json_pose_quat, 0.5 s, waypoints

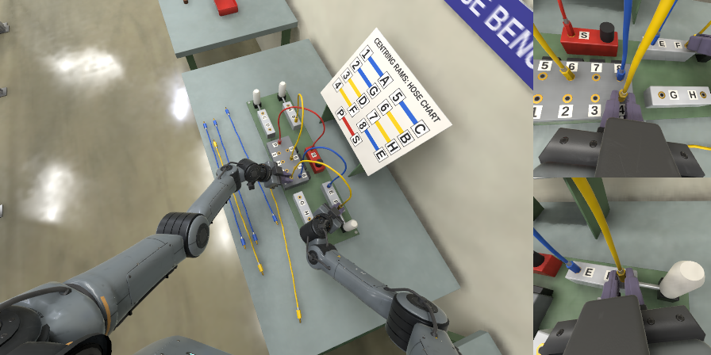R 507 -189 72, 68 -44 -58, -54 -84 0, 14. L 569 33 74, 32 -66 -68, -89 -46 2, 14. Base. Camera 214 16 971, 35 11 -93, 29 -96 0
{"right": {"position": [0.507, -0.189, 0.072], "rotation": [0.131, 0.854, -0.250, 0.437], "gripper": 0.014}, "left": {"position": [0.569, 0.033, 0.074], "rotation": [0.219, 0.784, -0.474, 0.337], "gripper": 0.014}, "base": [0.000, 0.000, 0.000]}

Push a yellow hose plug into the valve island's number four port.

{"right": {"position": [0.506, -0.188, 0.063], "rotation": [0.128, 0.857, -0.248, 0.434], "gripper": 0.000}, "left": {"position": [0.568, 0.034, 0.065], "rotation": [0.216, 0.787, -0.474, 0.332], "gripper": 0.000}}
